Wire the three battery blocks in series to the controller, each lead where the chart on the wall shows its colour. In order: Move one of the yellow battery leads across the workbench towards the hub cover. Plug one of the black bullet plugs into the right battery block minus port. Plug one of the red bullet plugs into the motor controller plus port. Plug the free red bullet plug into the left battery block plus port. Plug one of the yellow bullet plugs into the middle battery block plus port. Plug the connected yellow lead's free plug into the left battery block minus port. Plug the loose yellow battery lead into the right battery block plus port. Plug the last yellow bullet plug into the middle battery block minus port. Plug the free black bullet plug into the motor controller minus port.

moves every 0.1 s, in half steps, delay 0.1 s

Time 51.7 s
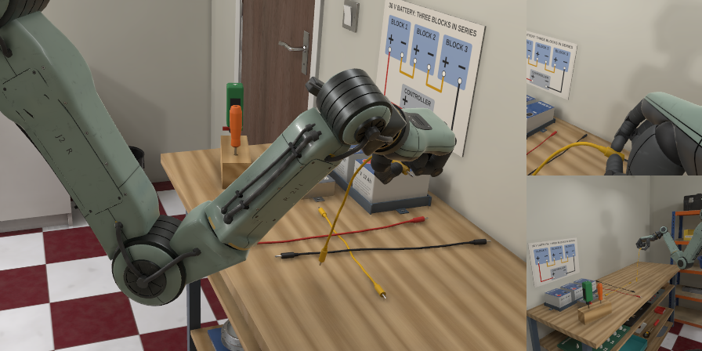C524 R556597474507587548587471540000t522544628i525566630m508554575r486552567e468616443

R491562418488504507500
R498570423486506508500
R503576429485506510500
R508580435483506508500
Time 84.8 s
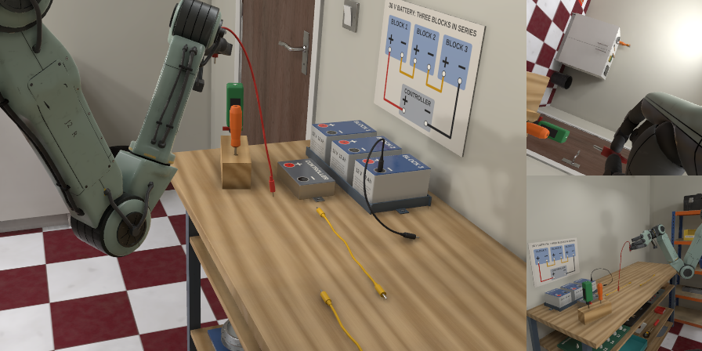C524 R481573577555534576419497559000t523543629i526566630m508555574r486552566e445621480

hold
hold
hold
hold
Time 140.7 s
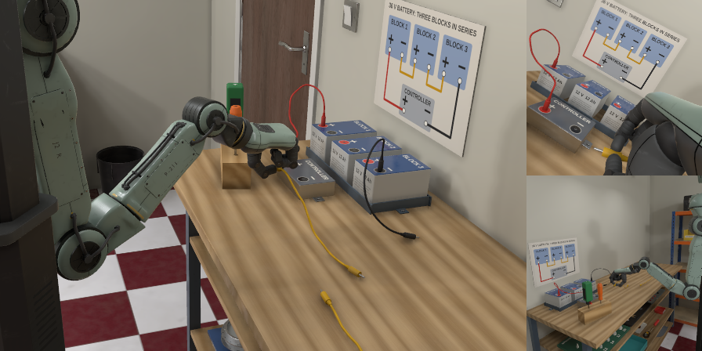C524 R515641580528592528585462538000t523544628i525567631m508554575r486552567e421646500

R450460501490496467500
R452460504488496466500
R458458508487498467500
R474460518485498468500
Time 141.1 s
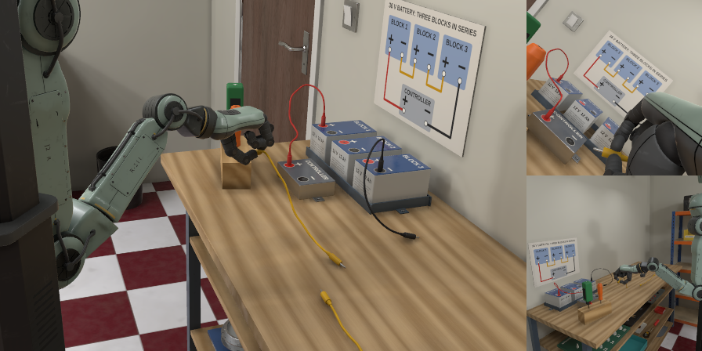C524 R504631580551583522571445544000t523544628i525567631m508554575r486552567e414646492

R492466532485498468500
R513478543485500468500
R530488548485500468500t502517490i503483489
R539496546482500468500t501513493i502486492m500500499
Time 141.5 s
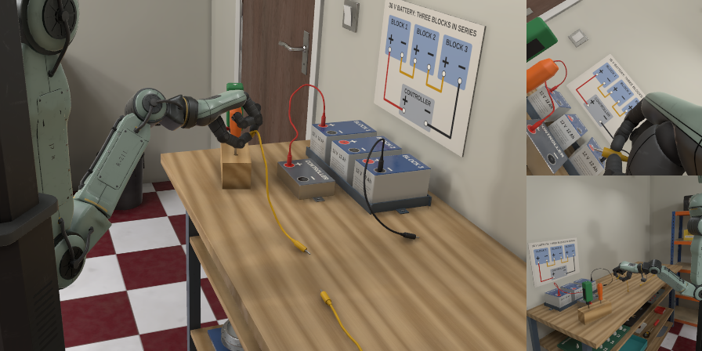C524 R503623586570570513556435551000t523544628i525567631m508554575r486552567e415646493

R543500545481498469500t501514492i503485491
R543502545479498471500t502517490i504483489m500500501
R546504545478498472500t502519489i504482488m500500501
R549506546477498475500t502521487i504480486
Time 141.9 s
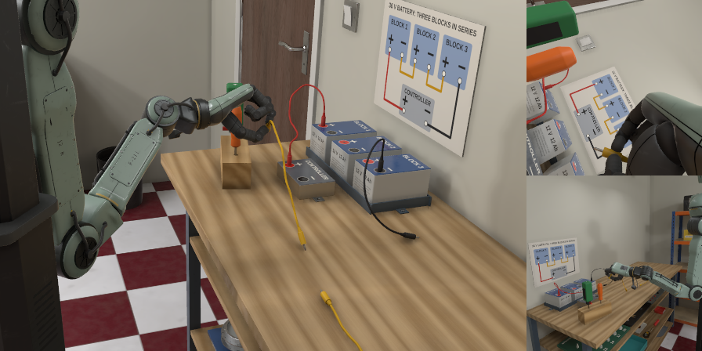C524 R512622596585553504540432562000t523543628i525567630m508554575r486552567e419646502

R550508544476496476500
R550508544474494477500t502522487i504478485
R552510543471492480500i504478485
R551510542469490484500
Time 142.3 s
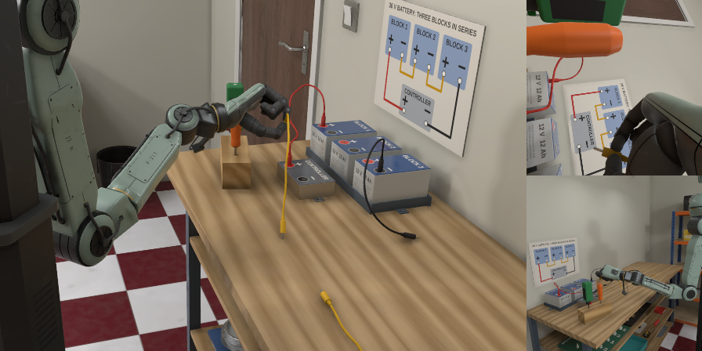C524 R524622606593536498525439575000t523544628i525567631m508554575r486552567e425645510

R551510542469488486500
R551510542469486489500
R548510538471486492500
R546510535472484497500
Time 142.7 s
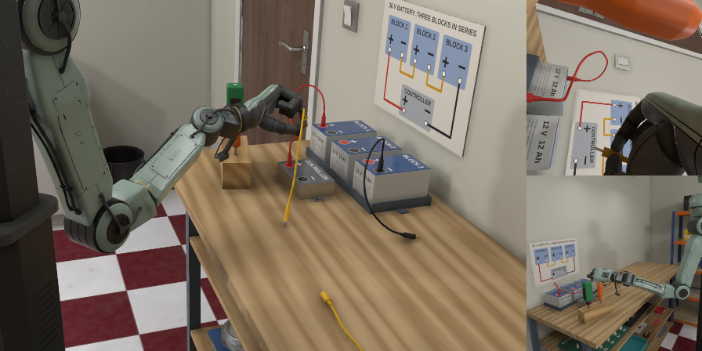C524 R535624616597524498512457589000t523544628i525567631m508554575r486552567e431642519

R542510533473484498500
R541510529474484500500
R539510530476482501500
R543510532478482505500
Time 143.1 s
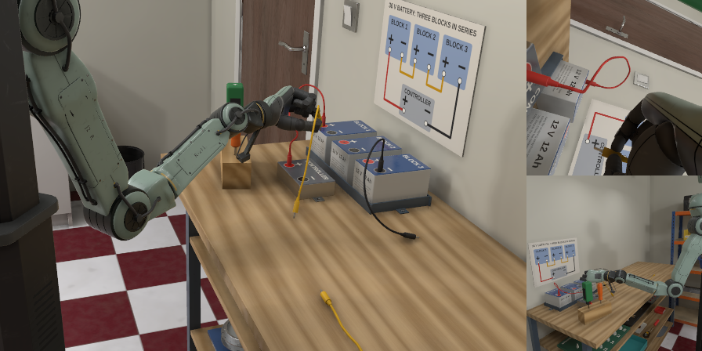C524 R544626624598521504501476597000t523544628i525567631m508554575r486552567e439639525

R547512537479482509500
R553514542480482513500
R557518547482482516500
R548516538487488513500
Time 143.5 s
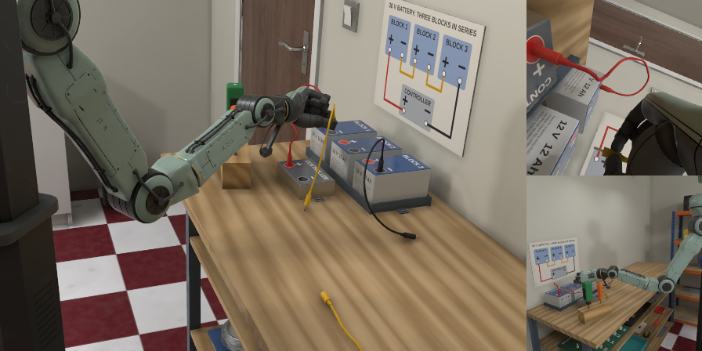C524 R554629633596527512489493599000t523544628i525567631m508554575r486552567e450633533

R531512524
R513508510
hold
Rt502521488i504479486
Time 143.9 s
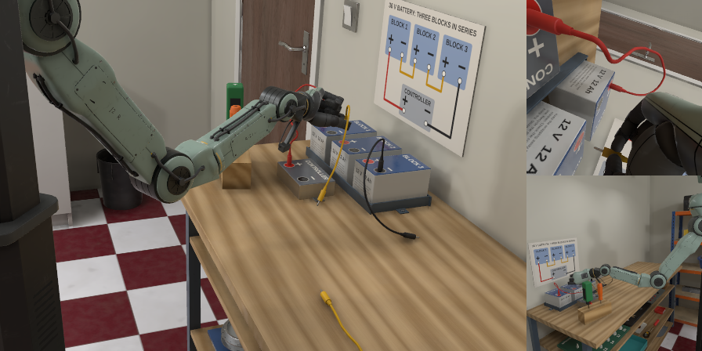C524 R562632639593532515485498599000t523544628i525567631m508554575r486552567e457627539

R500500500t501517491i503483489m500500499
R500502500t501513494i503486492m500501498r500501499
R500508500501500504500t500510495i501489493m500500499r500500499
R499516498499500508500
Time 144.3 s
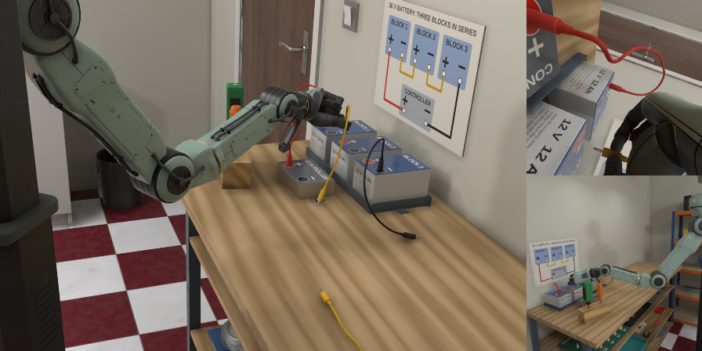C524 R562632639593533515484498599000t523543629i524567631m508555574r486552567e457627539

R500518497499500508500m500499501r500499501
R500520497499500508500
R500516500
R500512500
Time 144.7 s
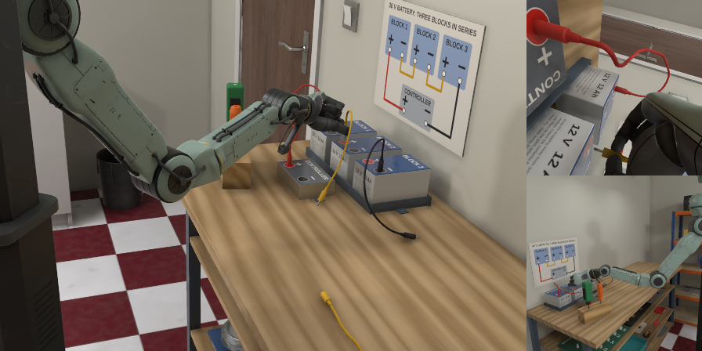C524 R561637639591538515485497599000t522543629i525567631m508554575r486552567e458626539

R500508500
R503506500
hold
R503504500
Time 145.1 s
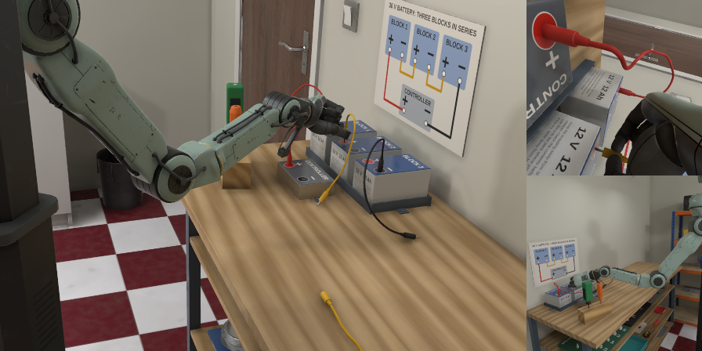C524 R562639639591539515485497599000t522543629i525567631m508554575r486552567e458626539

hold
Rt501513494i503487492m500500501
Rt501515493i503485491
Rt502517491i504483489
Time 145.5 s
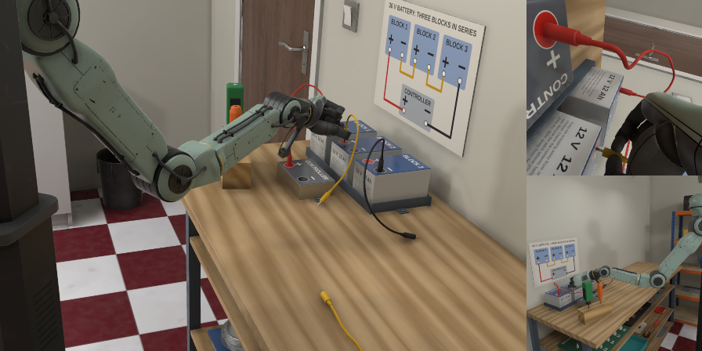C524 R562639639591539515485497599000t522543629i525567631m508554575r486552567e458626539

R500504500t503519489i503481487
Rt503522487i504478485
R500502500502500499500
R498504501502500496500
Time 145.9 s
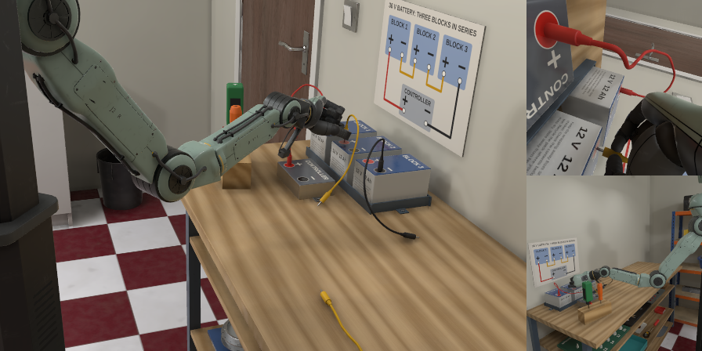C524 R562639639591539515485497599000t522544629i525567631m508554576r486552567e458626539

R498510501
R500516500
R499520498
R499522498
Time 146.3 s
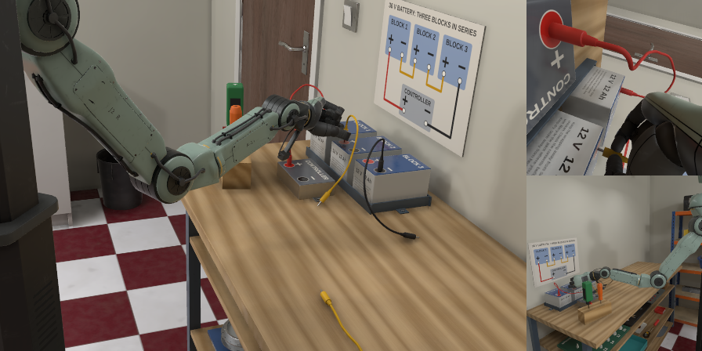C524 R562640639592537516485497599000t522544629i525567631m508554576r486552567e458627539

R499526498
R499530498
R500532497
hold
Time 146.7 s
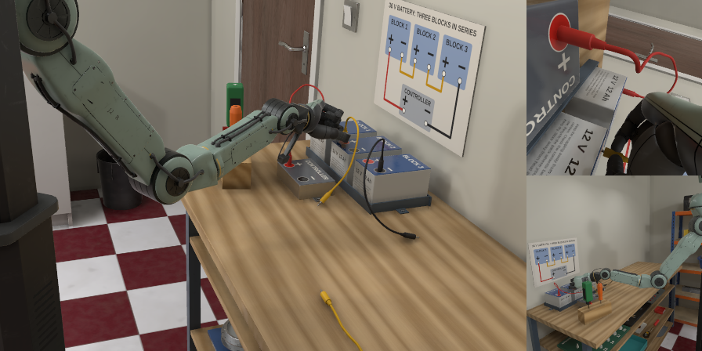C524 R561641639592536516485496599000t521544628i525567631m508554576r486552567e457627538

R500518500
R500510500
R501504502
R501496502
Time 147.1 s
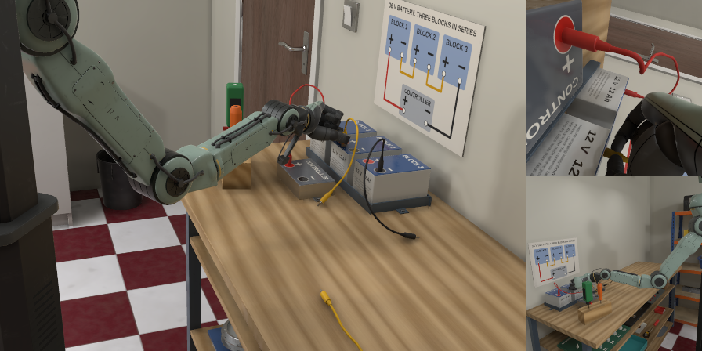C524 R561642639592537516485496599000t521544628i525567631m508554576r486552567e457627538

R501496502
R501496502
hold
Rt504520489i505480487
Rt503517491i504483489
R501500502t501507497i501493496
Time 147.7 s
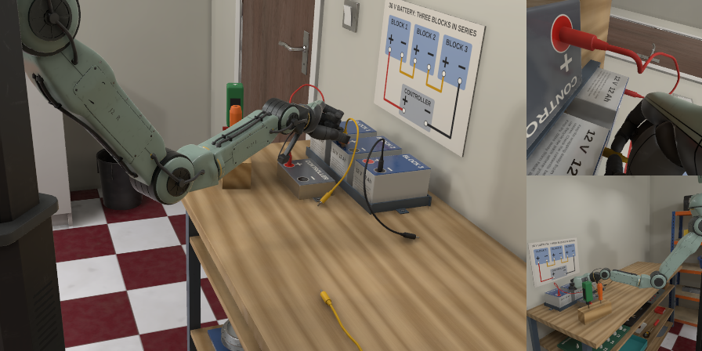C524 R562641639591537516485497599000t522544629i525566631m508554576r486552567e457627538

R500504500t499500500i500500501
Rt500499500i500501500
R503502500i500501500
R503500500t500499499i500501499
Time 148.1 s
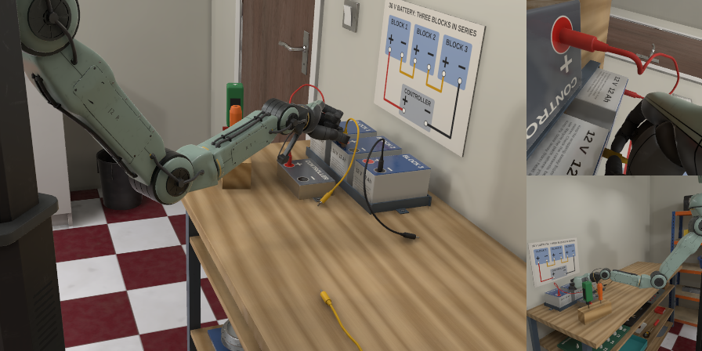C524 R561641639592537516484497599000t522542629i524568632m508554576r486552567e457627538

Rt500498500i500503500
R497498500t500494500i499508500m500499503r500499503
R492496499t500489501i498511499m500498508r500497507
R479492496t500492500i499508500m500498509r500497508
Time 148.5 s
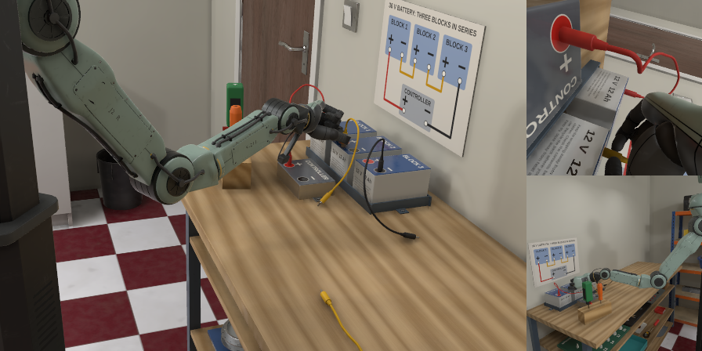C524 R561641639592537516485497599004t522539629i524571631m508554576r486551568e457627538

R467484493t500497500m500500507r500498508
R456478486t500501499i500501500m500501506
R451476477r500500504
R463476466t500501500
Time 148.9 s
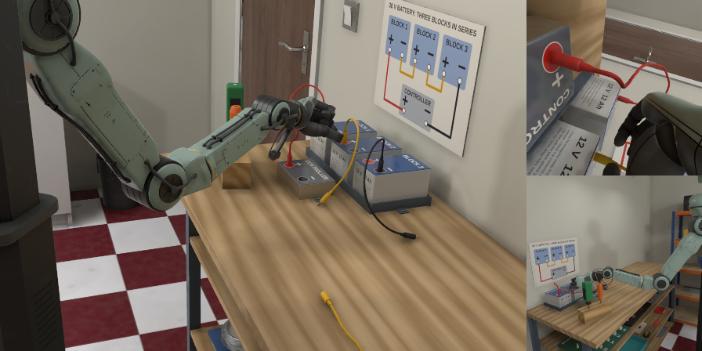C524 R555638637591537516484497599014t522533629i523579631m508552587r486548578e453630536

R475474459
R490466462499500506500m500500501
R502464468497500510500
R516486465495496519500
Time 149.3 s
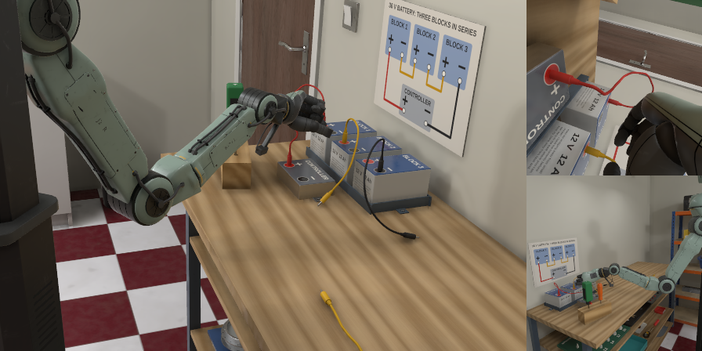C524 R548632629591539516484497599014t522533629i523580630m508553589r486548580e448634530

R524518456494494531500
R525534447493490536500
R518538445496486537500
R509532444497484535500
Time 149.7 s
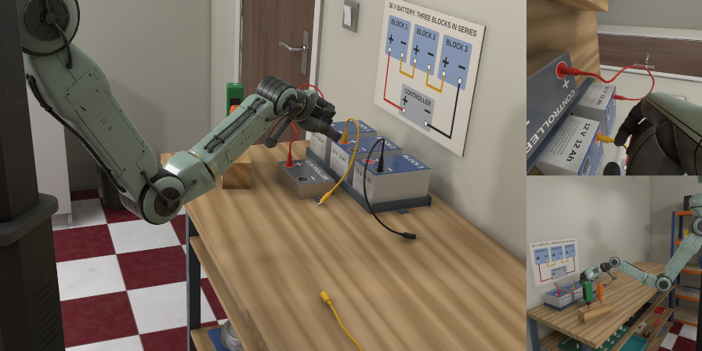C524 R552635620580557518480498598014t522533629i523580630m508553590r486548580e455632529

R501526443499482534500
R495516442502478532500
R491508441505476529500
R489504437505474526500
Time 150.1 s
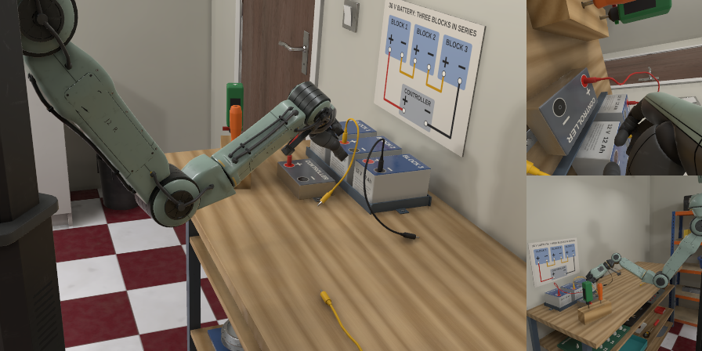C524 R551641608561574528467492594014t522533629i523580630m508553590r486548580e462631523

R487506439509472524500
R491520456508480517500
R495532478503490508500
R498526494
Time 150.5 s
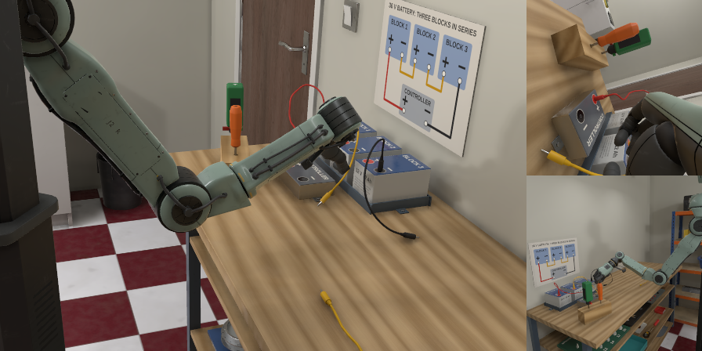C524 R548643596542580542453480586014t522533629i523580630m508553590r486548580e468630517

hold
hold
R499500498
hold
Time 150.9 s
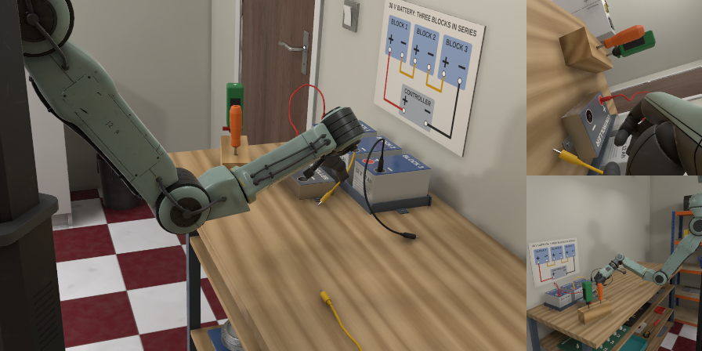C524 R548647596541581543452479585014t522533629i523580630m508553590r486548580e467630516

R500512503498498504500
R501526504496494511500
R502536506494490518500
R503544508492486522500
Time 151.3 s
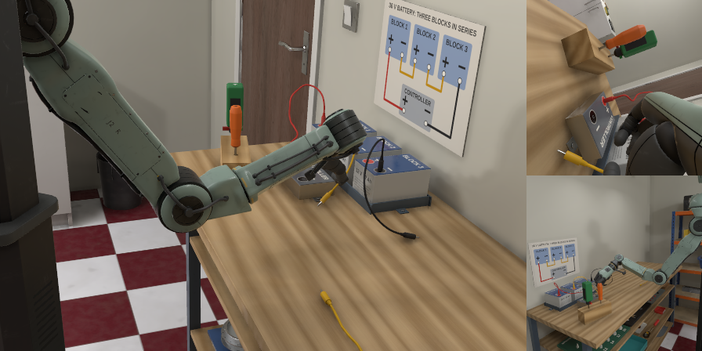C524 R547650596537583542450479584014t522533629i523580630m508553590r486548580e469629516

R502544506490486523500
R502540506491488525500
R501536504493492521500
R501532502496496514500
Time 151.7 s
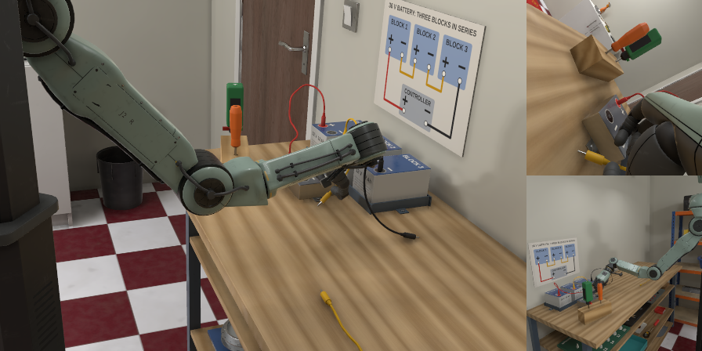C524 R547660597517590539446475581014t522533629i523580630m508553590r486548580e479621520

R500524500498498507500
R499516498
R498516501
Ri500498500
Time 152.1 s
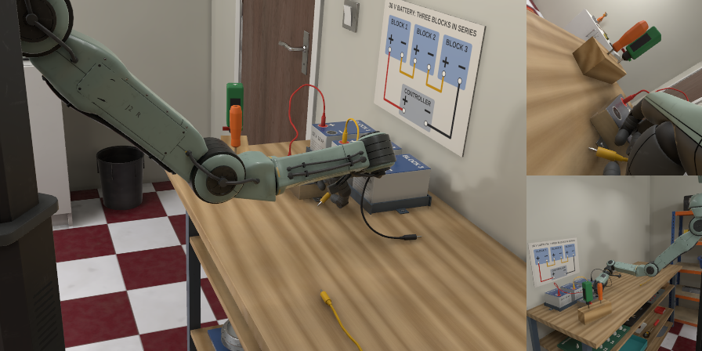C524 R547664597510592539446472580014t522533629i523581630m508553590r486548580e483617522

R498514501
Ri500497501
hold
hold
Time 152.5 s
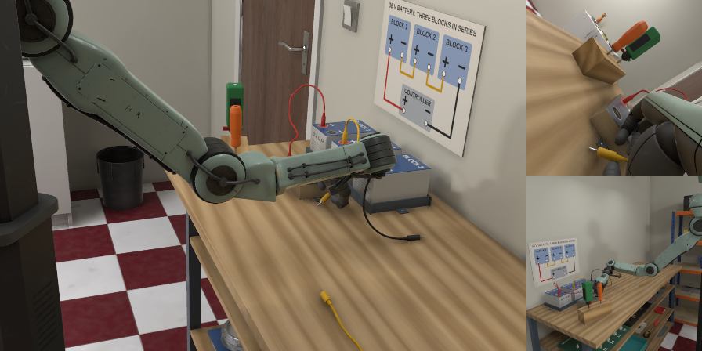C524 R547664597509592539446472579014t522533629i523581630m508553590r486548580e483617521

Ri500496500
hold
R497516500
R496518498
R495520497i501496499
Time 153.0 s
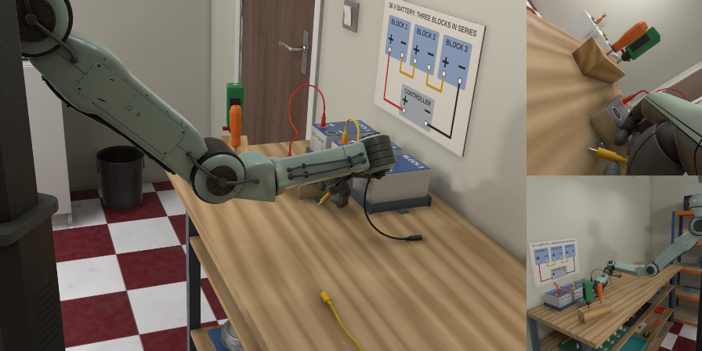C524 R547664597509591539446471579014t522533629i523581631m508553590r486548580e483617521

Ri501495499
R494520499
hold
Ri499502501
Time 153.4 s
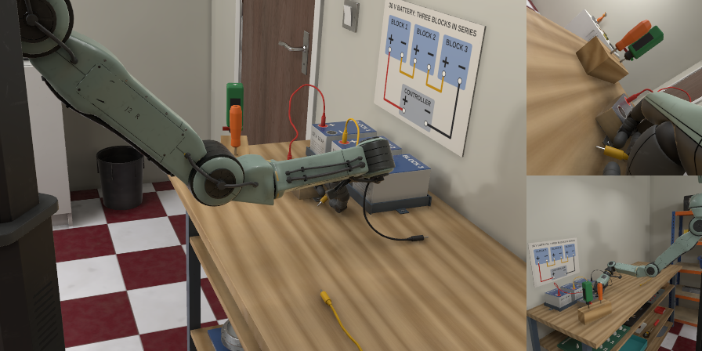C524 R546666596509592539446472580011t522533629i524574629m508553590r486548580e482618521

Ri499503501
Ri499504501
Ri499505501
Ri499506502
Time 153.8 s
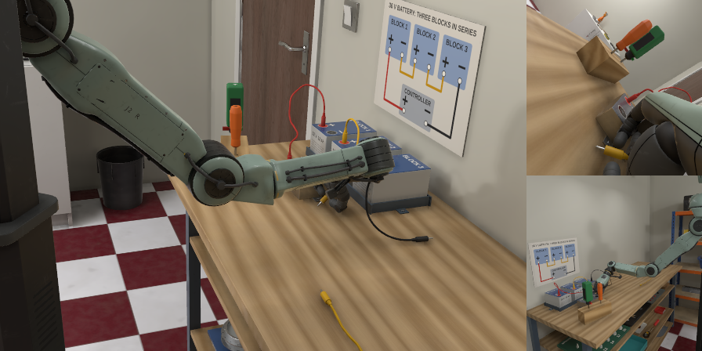C524 R546666596510592538446472580011t522534629i524574630m508553590r486548580e482618521

Ri499507502
R499498508i499507502
R500494513i499508502
R501494514
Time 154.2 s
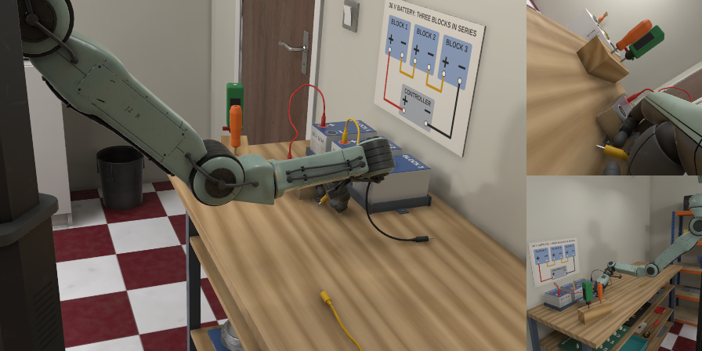C524 R547666596510592538446472580011t522534629i524575630m508553590r486548580e482618521

Ri498509502
Ri498510502
Ri497511502
Rt500501500i498507503
Rt500504500i499499502
Rt500505500i500498502
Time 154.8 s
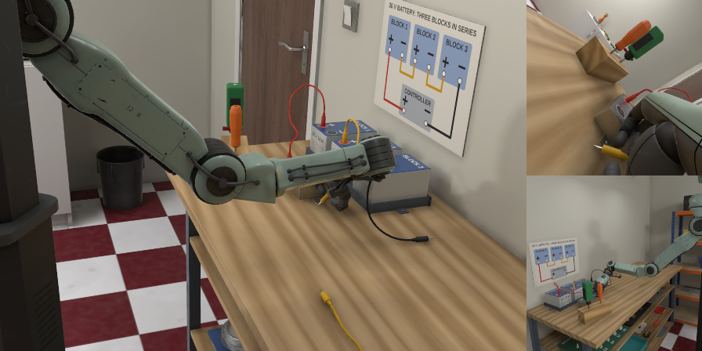C524 R547666597509592539446472579011t522534629i524576629m508553590r486548580e483617521

Rt500505500i500497501
Ri500496501
Rt500502500i500496501
Rt500502500i500496501
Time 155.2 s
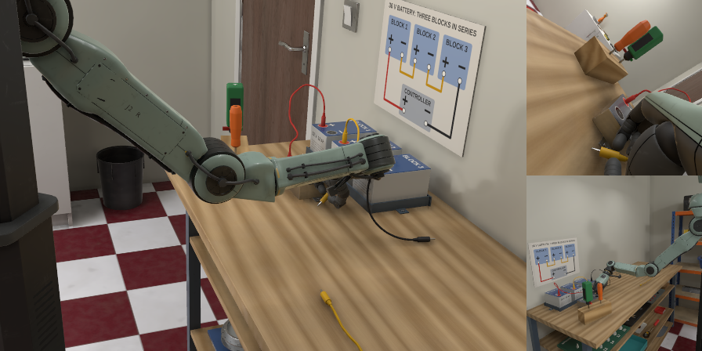C524 R547665598510592539446472579003t522539629i524569630m508553590r486548580e483617522

Rt500500499i500499500
Rt501509495i501492495m500500498r500500498
Rt502518490i503485490m500499496r500500496
Rt503522488i504482487
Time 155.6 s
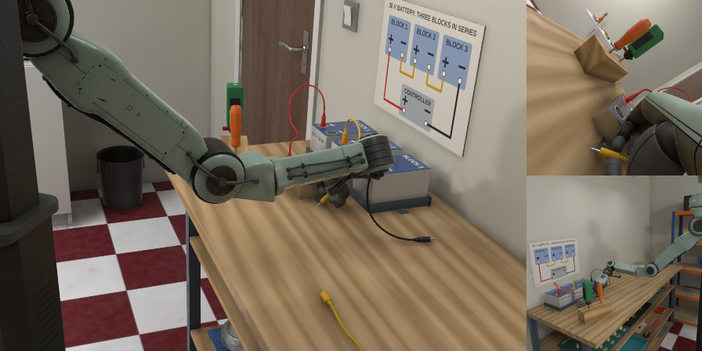C524 R547665598510592538446473580000t522540628i525566630m508553589r486548579e482617522

R500500500t503520489i504483488m500500496r500500496
Rt503522488i503481488m500500496r500500497
Rm500500496r500500497
Rm500500496r500501497
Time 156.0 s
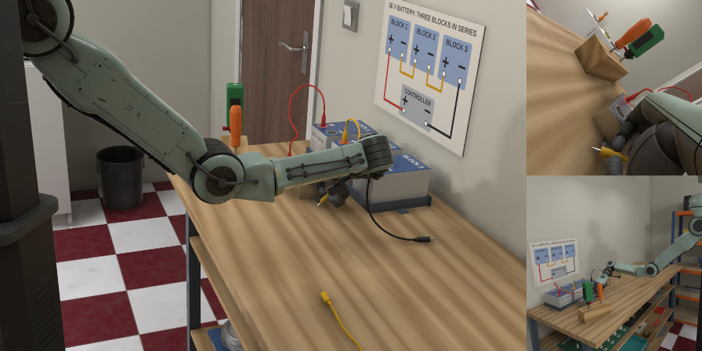C524 R547666598510592538446473580000t522542628i525565629m508552584r486548574e482617522

Rm500500496r500501497
R498492497500502497500
R492480493499506493500m500501497r500501497
R491458502501506489500
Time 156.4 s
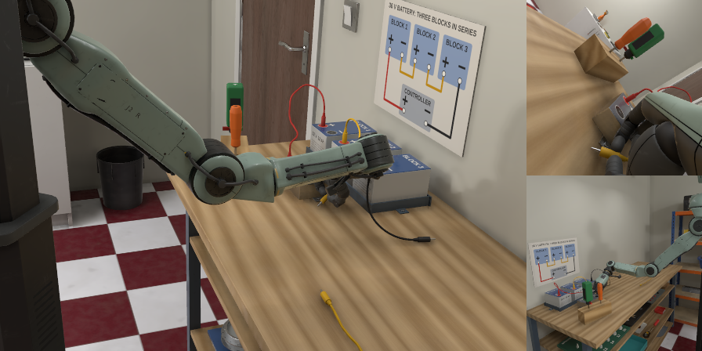C524 R547665598511592538446474580000t522542628i525565630m508552579r486549571e481618522

R495434519504506486500
R495422539508506481500t504522488m500501498r500502499
R489422554510506474500
R484430566512506470500
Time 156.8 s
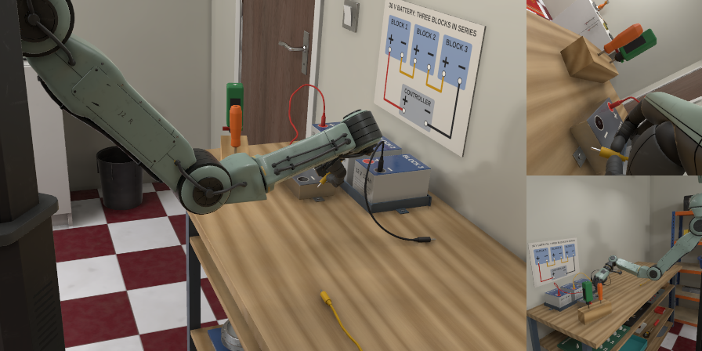C524 R546652602524589540448477582000t522542628i525565630m508553577r486551568e476623522

R485442575512506467500
R491458586514506466500
R500470594514506466500
R504478599516504465500
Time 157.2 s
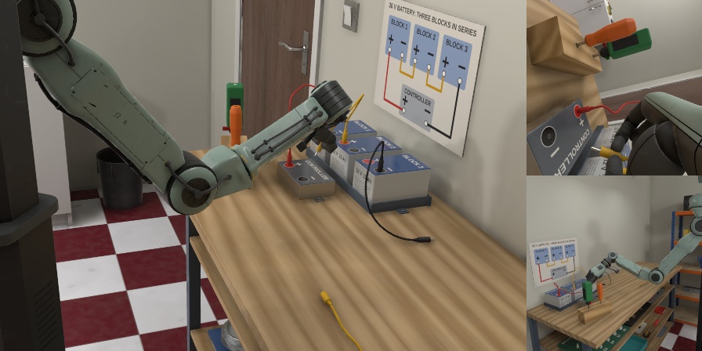C524 R544638619546576546447482583000t522543628i525566630m508554575r486552568e469626527

R507482602516504465500
R508484601516502465500
R510482597518502465500
R520490584518502468500
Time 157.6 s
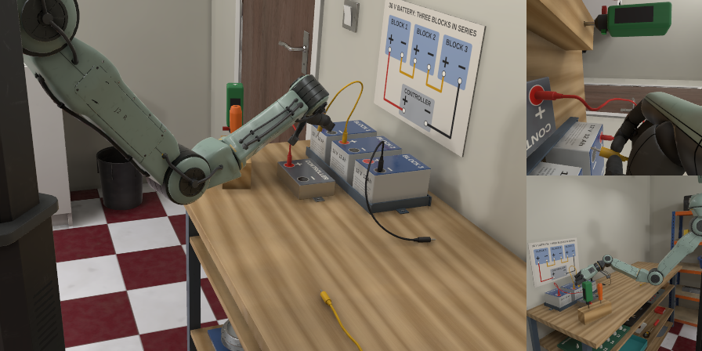C524 R546633641564557552445487583000t522543628i525566630m508554575r486552568e465624535

R535500570516502472500
R539510546511502479500
R535512518504504486500
R521508504502502493500
